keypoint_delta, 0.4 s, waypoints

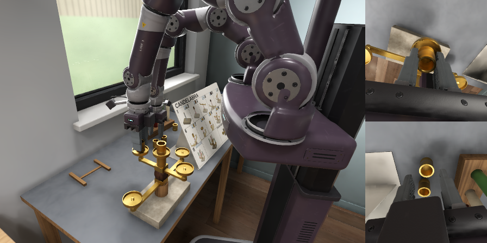R -104 507 884, 0 100 0, -90 0 43, 44. L -120 380 590, 0 100 0, 34 0 94, 28. Base. Camera 582, 2 44 90, 100 -5 0

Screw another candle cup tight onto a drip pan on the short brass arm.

R500500500 L500500501471499516528499483 B500500501
